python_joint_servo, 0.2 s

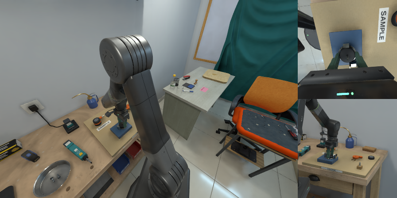R joints -66 32 101 9 48 80, 261 359 68, -11 4 -99, 34 94 0, 48. Torso joints 486. Base. Camera -89 31 658, 73 26 -63, 34 -94 0
arm.servo_j([-1.153, 0.556, 1.756, 0.157, 0.840, 1.398])
arm.gripper.move(0.048)
torso.move(0.486)
base.move(0.000, 0.000, 0.000)

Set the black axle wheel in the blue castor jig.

arm.servo_j([-1.153, 0.561, 1.757, 0.157, 0.836, 1.398])
arm.gripper.move(0.035)
